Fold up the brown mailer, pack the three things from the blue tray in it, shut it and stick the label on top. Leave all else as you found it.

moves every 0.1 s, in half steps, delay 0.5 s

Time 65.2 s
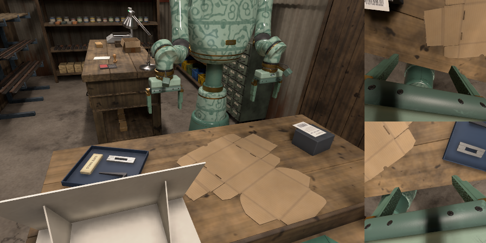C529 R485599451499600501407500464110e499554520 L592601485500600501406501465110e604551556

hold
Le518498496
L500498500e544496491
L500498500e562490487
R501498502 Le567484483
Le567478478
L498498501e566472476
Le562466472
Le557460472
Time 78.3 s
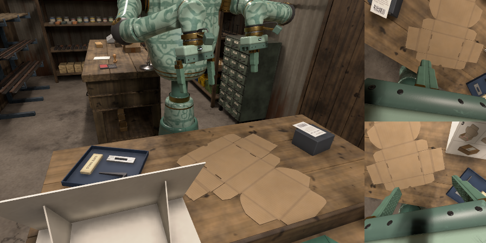C529 R514566419513598484423500436110e448530467 L572566466513598483423499437000e613516529

R500538500e497536493 L500538500e504530494
R498534501e496536491 L500534500e504528494
R498538501e496538491 L500538500e506532493
R500540500e496538491 L501538502e506534493
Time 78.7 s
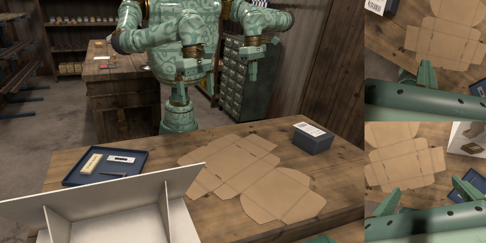C529 R514575419513598484423500436110e447539465 L572575466513598484423499437000e614523528

R501542502e496538491 L501542502e506534493
R501538502e496536491 L501538502e506532493
R498534501e496536491 L498536501e506532493
R498536501e495536489 L498536501e505530491
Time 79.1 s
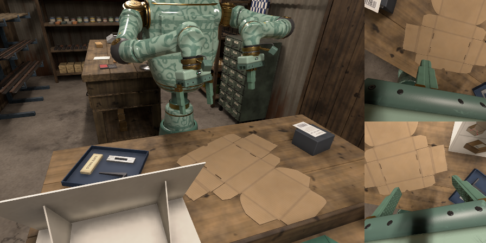C529 R514583419514598484423500436110e446547464 L572583466513598484423500437000e615530527

R498538501e495536489 L498538501e507532490
R501538502e497536488 L501538502e507532492
R501536502e497534488 L501538502e507530492
R498538501e494534487 L501538502e507530490
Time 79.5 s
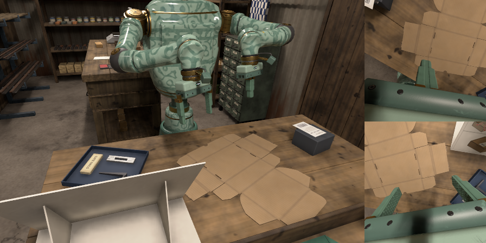C529 R514592419513598484423500436110e445555462 L572592466513598484423500436000e617537525

R498540501e494534487 L498540501e507532490
R500538500e494534487 L498538501e507528490
R501534502e493530485 L500534500e507524490
R499528503e493526484 L501528502e508522490
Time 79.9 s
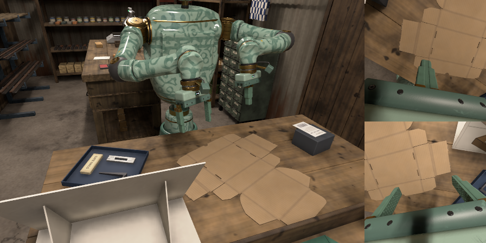C529 R514600419513598484423500436110e444563460 L572600466513598484423499436000e618544524

R499520503e493518485 L499520503e507516492
R498510501e496506491 L499512503e504504494
Re498496496 L499502503e501494497
hold
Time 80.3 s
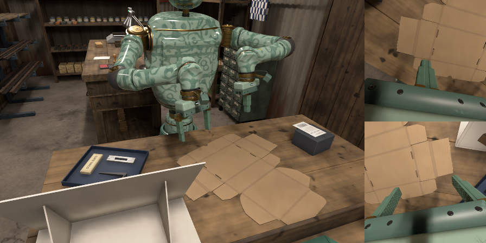C529 R514608418514598484423500436110e442571457 L571608466513598483423499437000e619551522

hold
hold
hold
R515540484500500500460 L515542484
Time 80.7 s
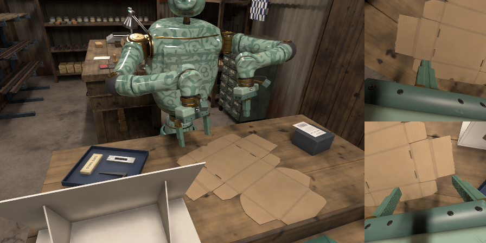C529 R514613418514598484423500436110e440574454 L572613466513598484423499436000e621554521

R528582465500500500460 L529584467
R535604456500500500460 L538604458
R531602457498500501460 L537602461
R524596467498500501460 L531598471499500498500
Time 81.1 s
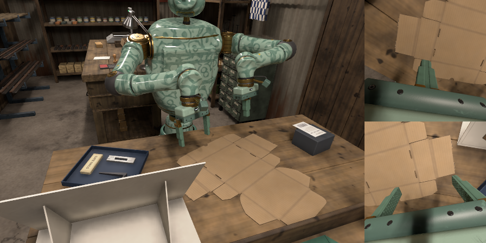C529 R514613419514598484423501436110e440574454 L572613466513598483423499436000e621553521

R520588476497500499470 L521590479
R511562486 L512562488500500500500
R502532495 L505532496
R498514501 L500512500
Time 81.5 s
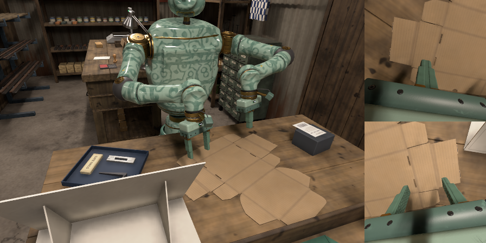C529 R518627413513598485423501436058e448581456 L576627461513598484423500436000e620563520

R498510501 L498510501
hold
hold
R493510510503504501500 L501508502500504500500
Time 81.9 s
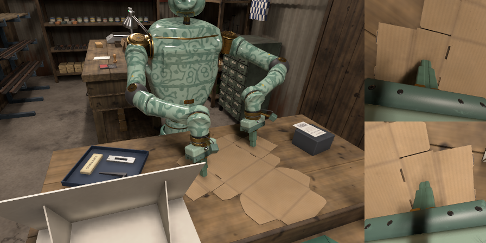C529 R523645407513598485423500436000e457587459 L581645456513598485423501436000e617573520

R487508519501508502500 L501508502500508500500
R479508531501512502500 L501506502500512500500
R475508538503516501500 L502506504500514500500
R472508544503518501500 L502508504500518500500
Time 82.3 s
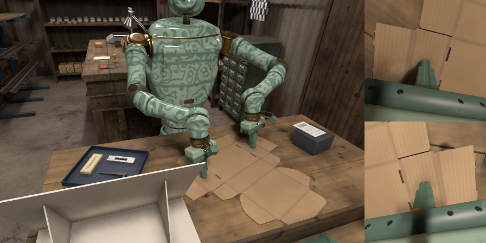C529 R522646407514598483423500436000e457588459 L581646456513598484423500436000e617574520

R470508549503518501500 L502508504502520499500
R469508552503520501500 L502508504502520499500
R470508549503520501500 L501508502500520500500
R473508547503518503500 L499508503500518500500
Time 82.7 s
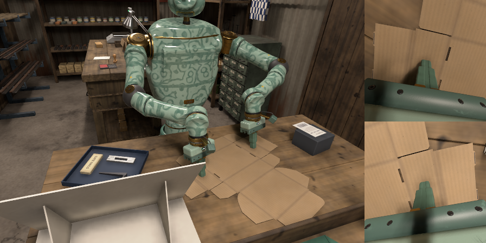C529 R520646410512598482420499440000e453589460 L581646456512598483420500441000e617574520

R476508544503516503500 L499506503502516499500
R482508537503514501500 L499506503502514499500
R485508529503512501500 L500506500500510500500
R490508518 L500506500500506500500
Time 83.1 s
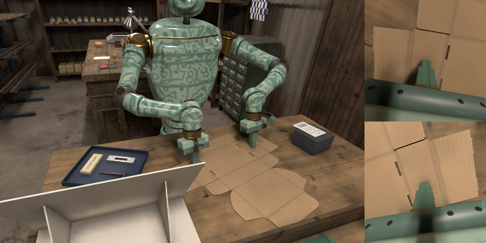C529 R515645419511598481413500452000e443591461 L581646456510598482412500452000e618575522

R495508509
hold
hold
R494510511
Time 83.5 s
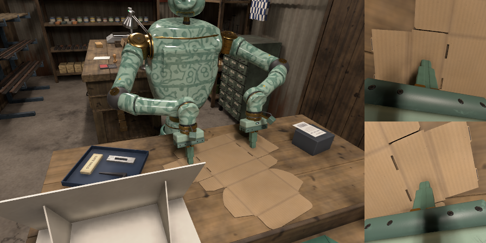C529 R510645427508597479407500462000e437592462 L581646456507598481407500463000e619575523

R491510519
R487512530
R485512535
R484512542
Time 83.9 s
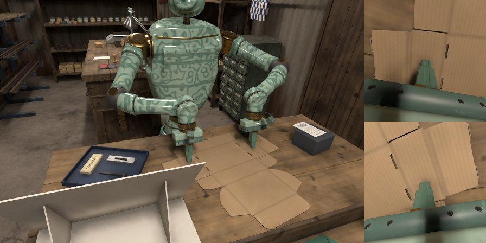C529 R510646429508598480406500465000e436593462 L581646456507598481406500466000e619575523

R482512543
R484512538 L503508501
R487512530
R491512519
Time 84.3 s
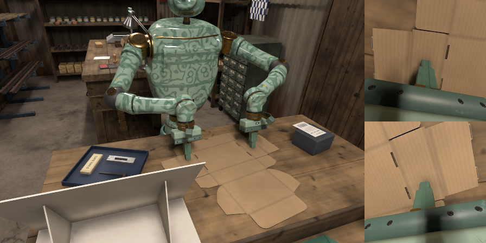C529 R508645433508597479406500465000e434593463 L581646456507598481406500466000e619575523

hold
hold
hold
R497486493503500503500 L508484498
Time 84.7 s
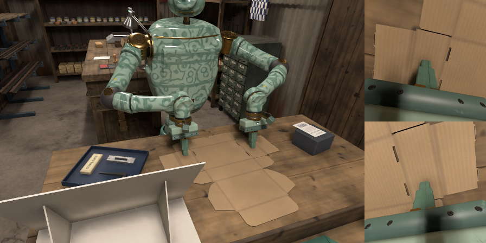C529 R506645440508597479406500465000e430593464 L580646456506598481406499466000e619575523

R497466475506500504500 L514464492504500498500
R503466444508500503500 L526466475507500501500
R504486423511500504500 L535488462511500504500
R507498413511502504500 L543500454511500504500
R506500412511502504500 L545502453511502504500
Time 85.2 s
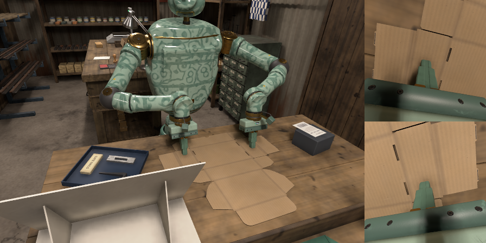C529 R505646441508598479406500465000e429593464 L580646456506598481406499466000e619575523

R503498411510500502500 L545500455511502504500
R503502415508500503500 L543502459511500504500
R505518434505500502500 L529518471507500501500
R504532456503500501500 L515534484
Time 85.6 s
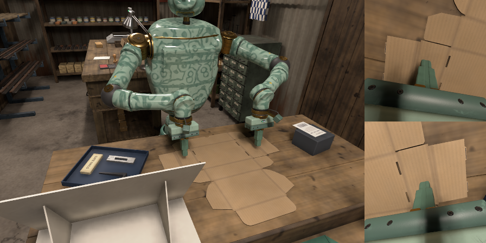C529 R505641431505599485406500465000e433589461 L586641452505599485406500466000e618572521

R500532480 L505532496500500500500
R499520494 L502520499
R498514501 L499514503
R498514501 L498514501
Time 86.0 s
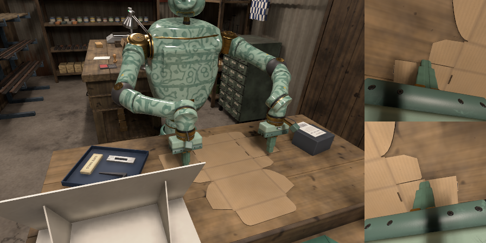C529 R506641412502600494406500466000e446585458 L595641442502600494406500466000e611573514

hold
hold
R510510507508502503500 L492510497
R517506512511502506500 L486506493
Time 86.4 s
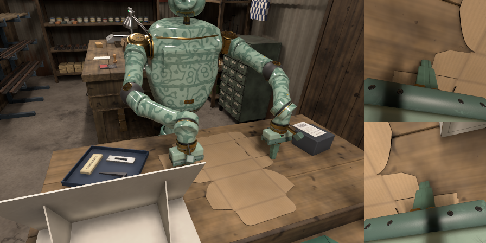C529 R506647406502600495406500466000e452586458 L597647440501600495406500467000e607576512

R518504511510500502500 L486504493
R512502508 L489504494
R506496504504502489500
R508486503506500480500 L491504495498502501500
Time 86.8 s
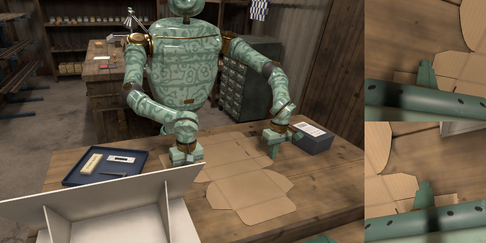C529 R506647406502600494406500466000e453586458 L597647440502600495406500467000e607576511

R510478502509500472500
R513474505512500468500
R517472508513500466500
R522470510514500463500
